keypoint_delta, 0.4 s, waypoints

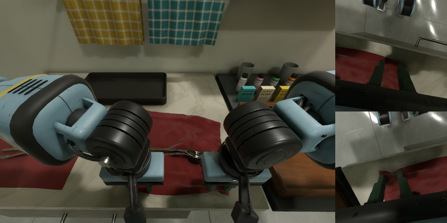R 124 370 118, 0 100 0, -100 0 1, 27. L -63 371 118, 0 100 0, -100 0 0, 29. Base. Head 0 45. Camera 1202, 0 71 71, 100 0 0

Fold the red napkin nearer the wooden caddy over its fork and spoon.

R499516496500499500500499499 L500516499 B500500500
